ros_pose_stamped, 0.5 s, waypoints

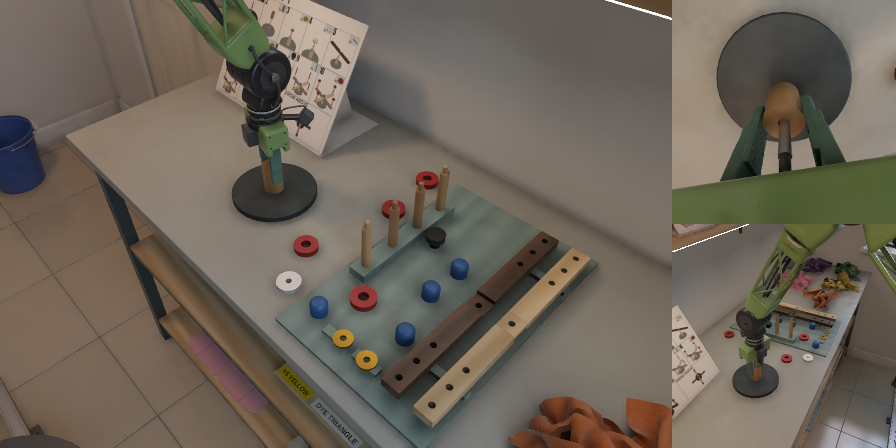R 782 221 52, 0 0 -100, 12 -99 0, 39. Base. Camera 596 -678 773, 24 68 -69, 93 -35 -2
pose: {position: {x: 0.7816, y: 0.2214, z: 0.0525}, orientation: {x: 0.998, y: 0.059, z: 0.001, w: 0.002}}
gripper: {position: 0.0389}
base: {forward: 0.0000, left: 0.0000, turn_left: 0.000}

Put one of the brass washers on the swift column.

pose: {position: {x: 0.7816, y: 0.2214, z: 0.0500}, orientation: {x: 0.998, y: 0.059, z: 0.001, w: 0.002}}
gripper: {position: 0.0580}
base: {forward: 0.0000, left: 0.0002, turn_left: 0.000}
